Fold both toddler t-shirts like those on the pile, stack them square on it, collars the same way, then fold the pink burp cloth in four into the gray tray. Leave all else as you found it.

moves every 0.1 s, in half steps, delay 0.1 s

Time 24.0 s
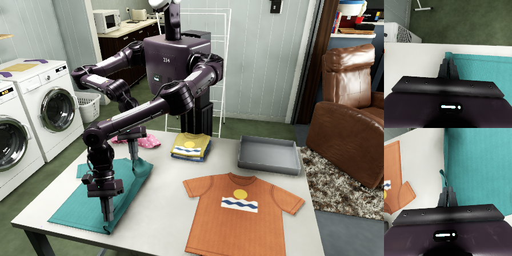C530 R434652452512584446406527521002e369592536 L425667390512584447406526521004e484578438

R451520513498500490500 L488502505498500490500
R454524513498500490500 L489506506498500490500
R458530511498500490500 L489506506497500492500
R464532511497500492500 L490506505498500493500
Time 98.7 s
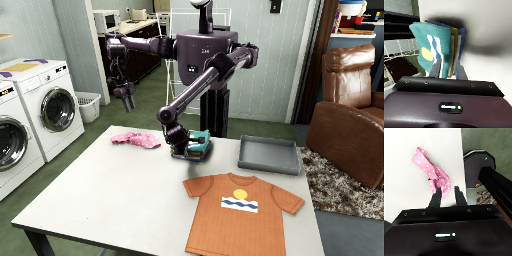C530 R417638538516598494538500592032e389566614 L489659479513578561482562424032e527567489

L516466469476500506500e552452479
L518466479479500506500e546456487
L519470487485500503500
L523470491487500502500
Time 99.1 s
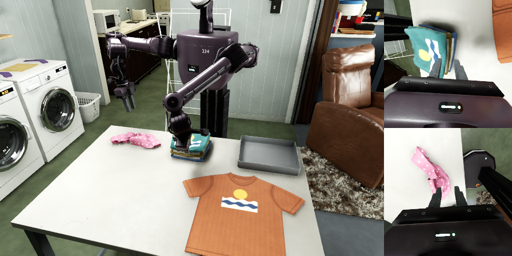C530 R418638538516598494538500592032e389566614 L493651473511588547481548415032e539557485

L531466492486500504500
L541464493483498504500
L548462494483500504500
L553462493485500503500
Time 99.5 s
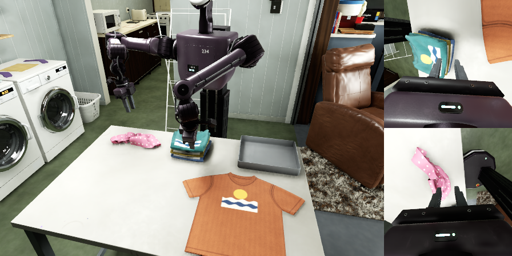C530 R418638538516598494538500592032e389566614 L501643471508593536479537409032e554549484

L556462496485500503500
R502498501 L558464494483500504500
L559466496483500504500
L559468496483500504500
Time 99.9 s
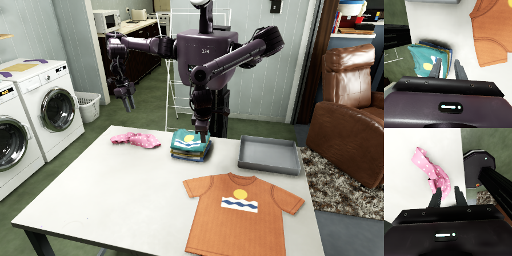C530 R418638538516598494538500592032e389566614 L514636470505597524479524405032e572543486

L556472493485500503500
L551478494485500503500
L545482494486500504500
L538486493487500502500
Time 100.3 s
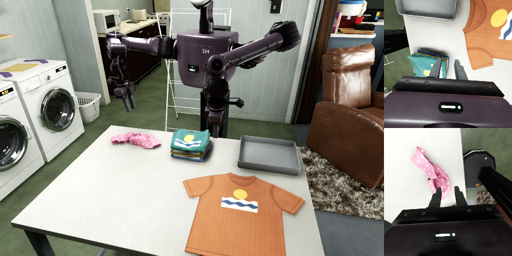C530 R418638538516598494538500592032e389566614 L523632468503599514478514403032e586541490

L529490494489500501500
L515494497
hold
L502500501500500500500
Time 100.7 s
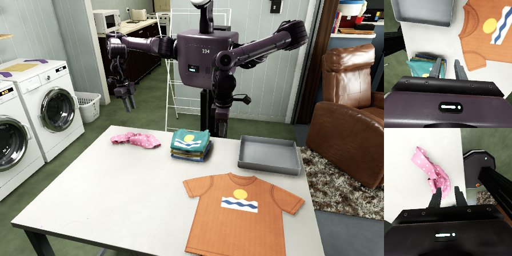C530 R418638538516598494538500592032e389566614 L527630467502600509478509403032e591540492

hold
R504498501
R517498499498498496500
R531500495497496492500e501492493
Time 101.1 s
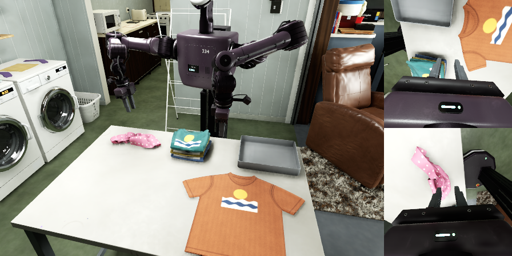C530 R419638538517598493538500593032e389566614 L527630467502600509478509403032e591540492

R541504493496496489500e501492490
R548506491496494489500e499496486
R553512488495494488500e499500483
R558514484495494488500e497500479
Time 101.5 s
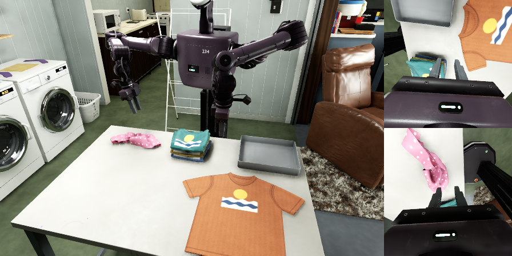C530 R429640535526596491534499594032e389566612 L527630467502600509478509403032e591541492

R561518484496494486500e497500473
R564520484496494486500
R564522484495494485500
R561524484493494486500
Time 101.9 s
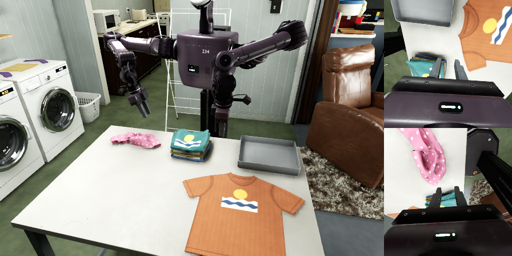C530 R444645531538592490528499596032e389566606 L527630467502600509478509403032e591541492

R559522487495494488500
R556520487495494488500
R550518488495494488500
R545516488495496488500
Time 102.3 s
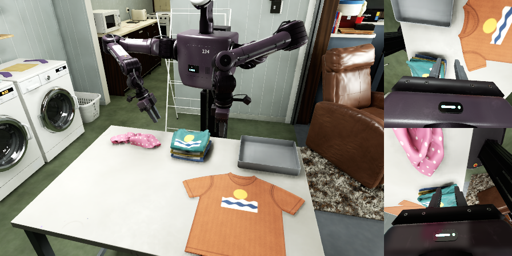C530 R456650528546588489524499597032e388568600 L527630467502600509478509403032e591541492

R538512493496496489500
R528510495497496492500
R515504497497498495500
R504500501
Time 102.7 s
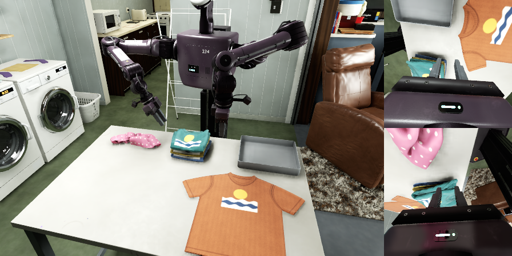C530 R461652527551585488522500598032e388570597 L527630467502600509478509403032e591541492

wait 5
R500500503
hold
R500498503
hold
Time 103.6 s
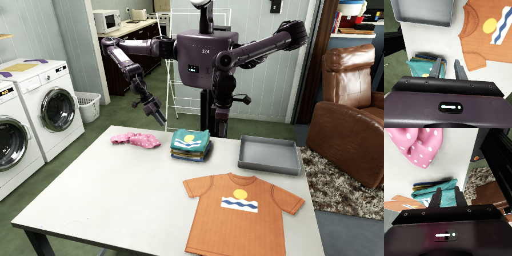C530 R461652527552585488522500598032e388570598 L527630467502600509478509403032e591541492

hold
R502518501
R505544504
R507560504
R507560504
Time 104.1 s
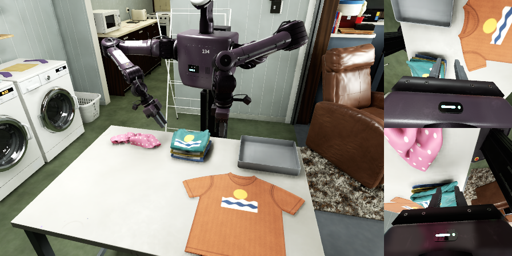C530 R461660527552585488522500598032e388573595 L527630467502600509478509403032e591541492

R510550504
R511542502500500500500
R513532501e504508474
R513520501
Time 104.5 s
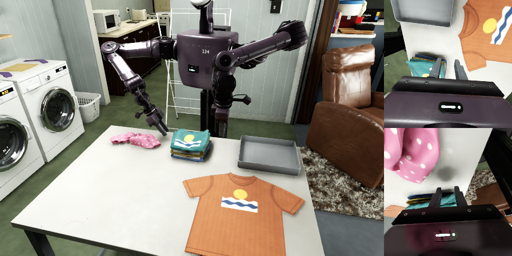C530 R463669527552585489522500598032e389577591 L527630467502600509478509403032e591540492

R514510499
R517502499500500500500
R521498497
R527498497
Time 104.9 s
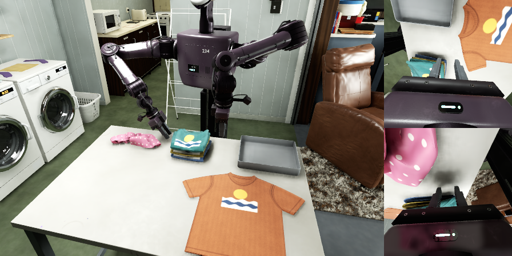C530 R467671527552585489522500598032e390578587 L527630467502600509478509403032e591540492

R525498495
R522496496
R517494499
R513492501
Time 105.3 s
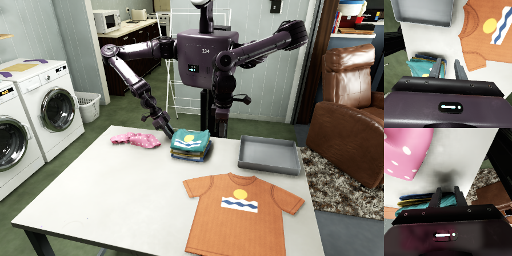C530 R472671526552585489522500598032e390579584 L527630467502600509478509403032e591540492

R510490501
R508486499
R510486498
R514490499
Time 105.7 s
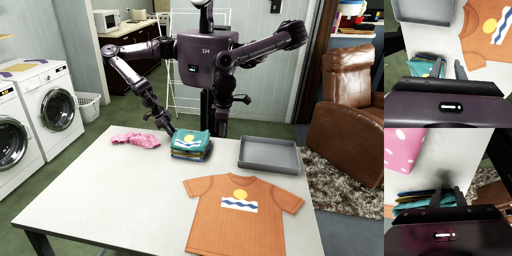C530 R474669525552585489522500598032e391578583 L527630467502600509478509403032e591540492

R517492499
R518492497
R515492497
R511494499
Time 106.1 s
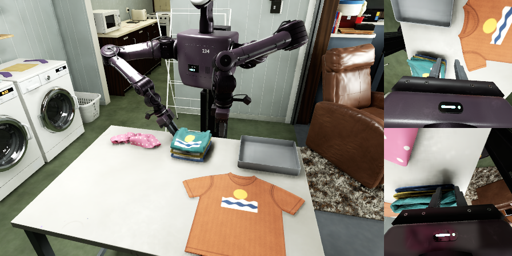C530 R477667524552585489522500598032e391578580 L527630467502600509478509403032e591540492

R504492501
R492490503
R482488506
R477486509e493486520
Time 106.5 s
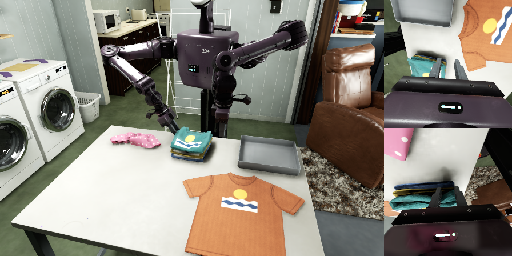C530 R477665525552585489522500598032e391577582 L527630467502600509478509403032e591540492

R477484509e493486520
R479482506e494490519
R483476504e497486516
R485474505
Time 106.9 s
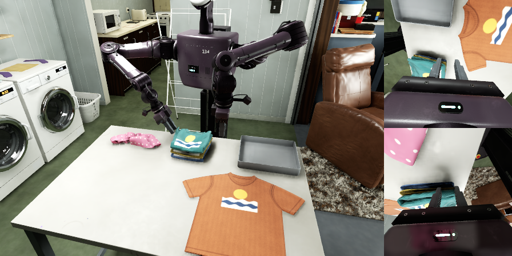C530 R472662526552585488522500598032e390574587 L527630467502600509478509403032e591540492

R488470505
R488466505
R492472503
hold
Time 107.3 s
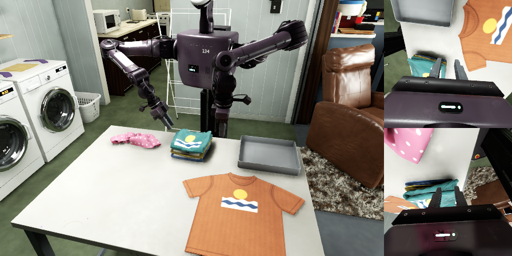C530 R469654526552585488522500598032e389572591 L527630467502600509478509403032e591540492

hold
R502500501
hold
hold
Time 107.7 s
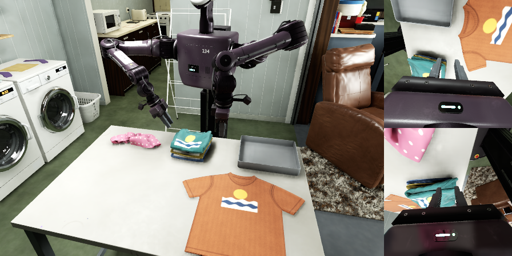C530 R469654526552585489522500598032e389571591 L527630467502600509478509403032e591540492

hold
hold
hold
hold
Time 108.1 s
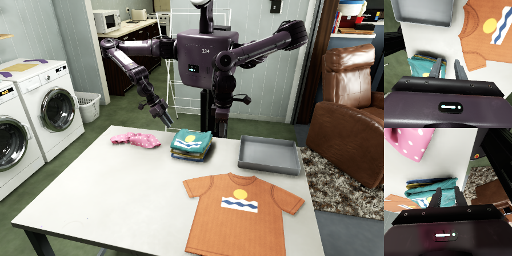C530 R469654526552585489522500598032e389572591 L527630467502600509478509403032e591540492

hold
R507484480502500504500
R514472459502500510500
R516472451502500513500
R516478451502502513500
